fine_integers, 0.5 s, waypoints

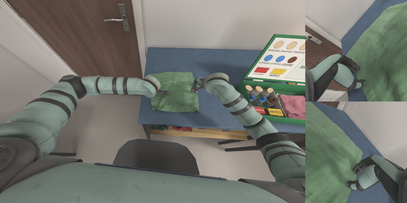R 508 -207 833, 0 0 -100, 100 1 0, 29, tips 13 18 104, 18 60 105, 3 60 105. L 469 51 833, 0 0 -100, -99 -14 0, 30, tips 13 -18 104, 18 -60 105, 3 -60 105. Base. Head 6 54. Camera 131 7 1342, 46 6 -88, 10 -99 -1
50768,-20670,83258,22059,22307,1,2934,1269,1844,10450,1786,6027,10536,343,6049,10517,46873,5071,83265,23695,-20628,-65,2978,1287,-1803,10438,1765,-6046,10521,349,-6037,10529,0,0,0,1010,9494

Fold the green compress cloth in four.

50750,-20672,82849,22064,22330,-21,2032,1259,2249,10433,1782,5539,10532,343,5552,10511,46853,5012,82997,23675,-20608,-108,2027,1283,-2305,10434,1760,-5649,10514,344,-5538,10517,1,-1,1,1011,9492
